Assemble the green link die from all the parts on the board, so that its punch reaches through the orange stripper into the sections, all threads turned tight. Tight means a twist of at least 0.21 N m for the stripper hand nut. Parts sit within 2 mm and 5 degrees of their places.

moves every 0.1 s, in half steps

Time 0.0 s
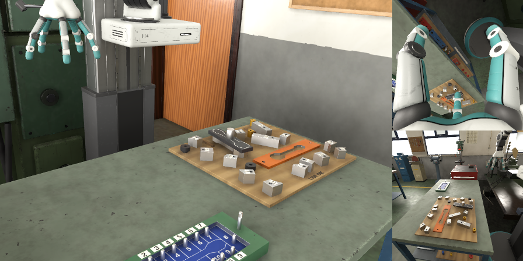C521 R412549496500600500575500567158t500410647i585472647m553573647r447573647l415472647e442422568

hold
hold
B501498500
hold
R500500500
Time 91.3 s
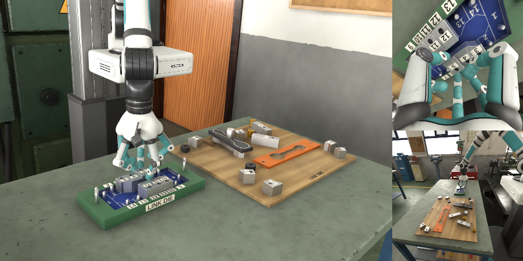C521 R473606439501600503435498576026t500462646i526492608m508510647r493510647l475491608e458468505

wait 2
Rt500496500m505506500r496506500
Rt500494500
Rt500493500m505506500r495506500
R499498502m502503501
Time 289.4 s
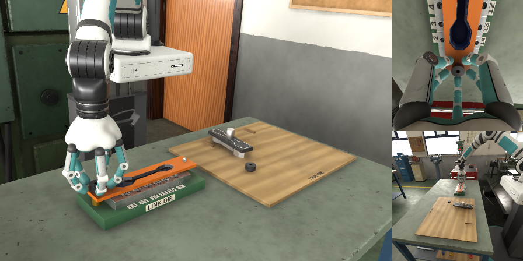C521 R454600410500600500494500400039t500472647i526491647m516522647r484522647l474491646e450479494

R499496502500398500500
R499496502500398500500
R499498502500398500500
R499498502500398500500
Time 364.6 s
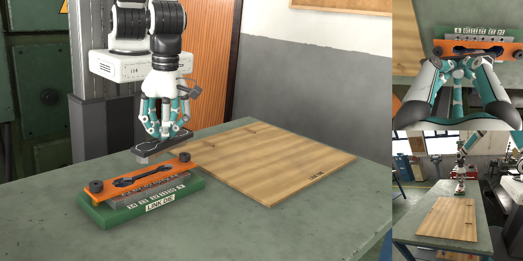C521 R484583440501600501402501520019t500483645i517494646m511514646r490514645l484495645e460458517

R453510441499522502500
R466514458497512501500
R483514478
R494510493
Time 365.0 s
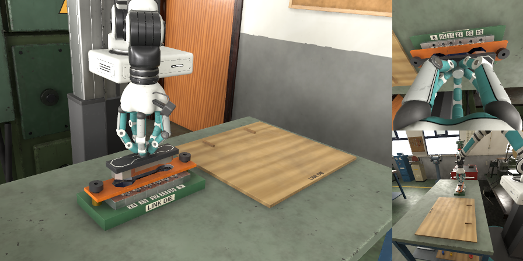C521 R476588429500600501405500531019t500483645i517494646m511514646r490514645l484495645e458464509

hold
R501492503
Ri474510481m486477482
hold
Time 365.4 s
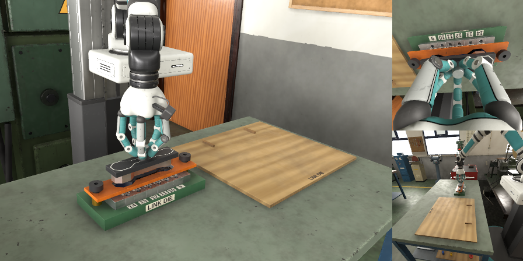C521 R476589429500600500405500531019t500483645i517494646m511514646r490514645l484495645e458464509

hold
hold
R500490504
R502490505
hold
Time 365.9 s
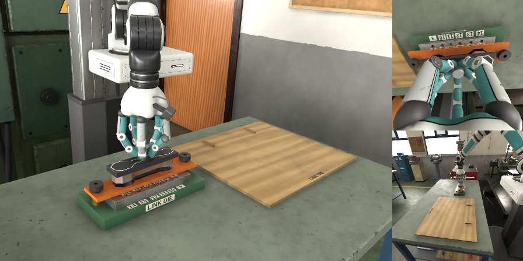C521 R477589430500600500405500531019t500483645i517494646m511514646r490514645l484495645e458464509

hold
hold
R499492502
R501496503497502503500
R501500503
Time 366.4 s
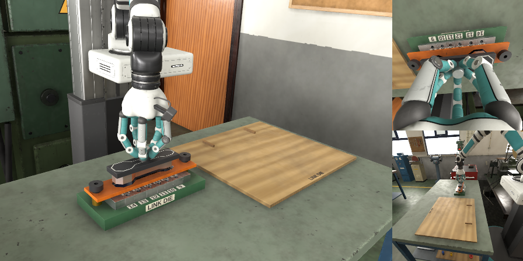C521 R477590430499600499405500532019t500483645i517494646m511514646r490514645l484495645e459464509

R501502503499500502500
R499502502
R499500502
R499500502
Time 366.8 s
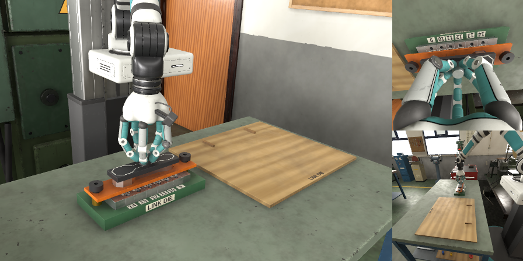C521 R477593429499600499405499531019t500483645i517494646m511514646r490514645l484495645e459465508

R499500502
R499502502
R498500504
R500500504
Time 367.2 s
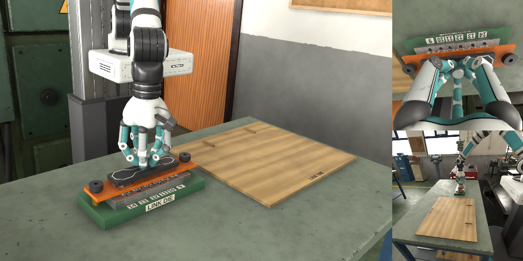C521 R477595430499600499405499531019t500483645i517494646m511514646r490514645l484495645e459467507

R501500503
R499502502
R499502502
R499500502
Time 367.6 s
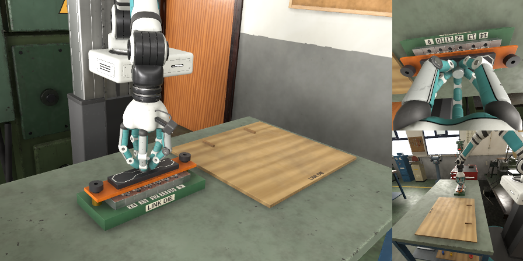C521 R477597429499600499405499531019t500483645i517494646m511514646r490514645l484495645e460467506

hold
hold
R499490502
hold
hold
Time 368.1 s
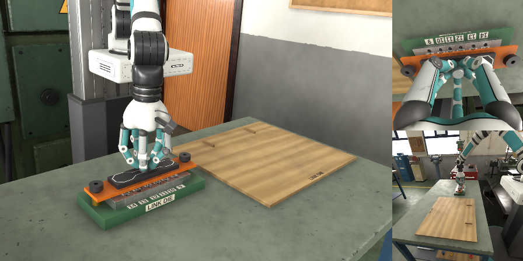C521 R477596429499600499405499531019t500483645i517494646m511514646r490514645l484495645e460467506

hold
R498490504m485477481l523506485
hold
R499490502
hold
R499498502t500513493i481508488m489483488r512485489l517505490
Rt500504498i494502497m497495497r504495497l505502497
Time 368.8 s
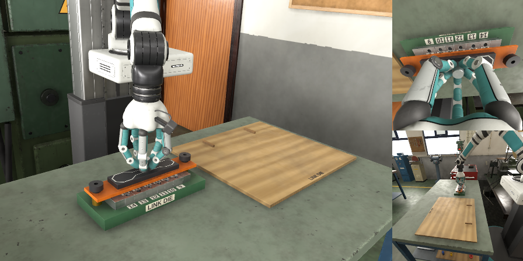C521 R477597429499600499405499531019t500483645i517494646m511514646r490514645l484494645e460467506

Rt500499500i501500500m501500500r500501500l499500500
hold
Rt500499500m500500499r500500499
Ri500500499m500500499r500500499l500500499
Rt500497499i502499499m501502499r498502499l497499499
R499498502t500493500i507498500m504505500r496506500l493498500
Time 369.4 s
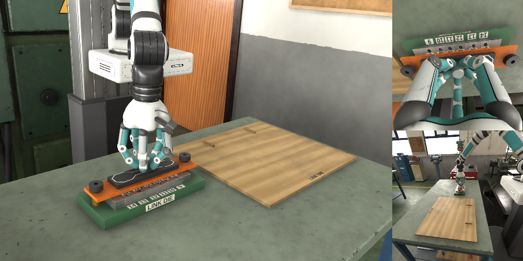C521 R477596430499600499405499531024t500480646i519493646m513517646r488516645l482494645e460467506

Rt500493500i507498500m504506500r496506501l492498501
Rt500495501i505499501m503504501l495498502
Rm501502501
Rl499500501
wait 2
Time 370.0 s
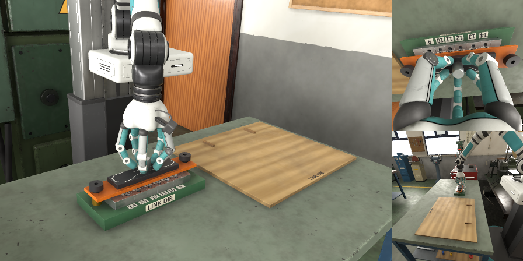C521 R477596430499600499405499531038t500473646i526492647m516522647r485522646l475492647e460467506

hold
hold
hold
R497498501
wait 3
R499494502
R499488502
